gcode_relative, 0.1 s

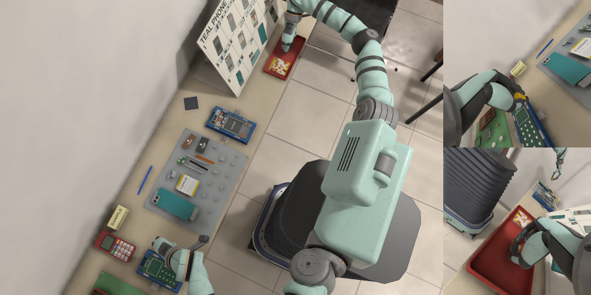R 412 -509 -1, -14 4 -99, 4 100 4, 0, tips 15 30 90, 15 47 92, 5 37 53. L 474 337 120, 0 0 -100, -100 1 0, 5, tips 12 -30 104, 19 -49 106, 4 -47 105. Base. Camera 309 306 1257, 13 -26 -96, -91 -42 0

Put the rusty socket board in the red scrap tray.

T1 G91 G1 X0.0 Y1.0 Z0.0 A0.0 B0.0 C0.0 S0.4
T2 G91 G1 X0.0 Y0.0 Z0.0 A0.0 B0.0 C0.0 S0.0
